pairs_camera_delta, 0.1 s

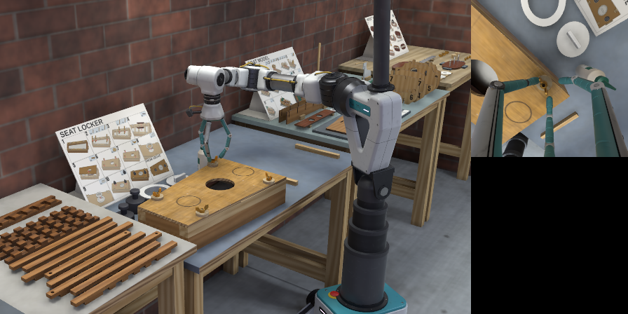R -84 -4 2249, -1 93 37, 29 -35 89, 47, tips 0 -31 199, 25 15 200, -26 15 200. Base. Camera 971, 1 -93 -37

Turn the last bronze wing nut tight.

position x=+10 y=-3 z=+8 rotation rx=+0.1 ry=+37.1 rz=+14.9 grip=-1 thumb thumb_x=+0 thumb_y=+1 thumb_z=+0 index index_x=+0 index_y=+0 index_z=+0 middle middle_x=+1 middle_y=-1 middle_z=+0 | base forward=+0 left=+0 turn_left=+0.0
